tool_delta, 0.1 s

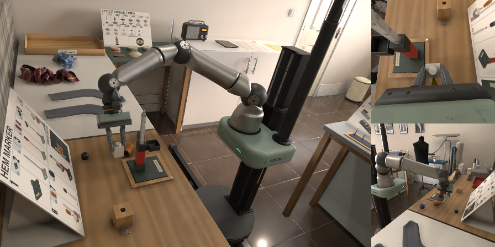R -152 585 751, 26 85 -46, -87 0 -49, 33. Camera 1471, 8 51 85, 99 -16 0

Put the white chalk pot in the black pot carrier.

R506480483486500522467
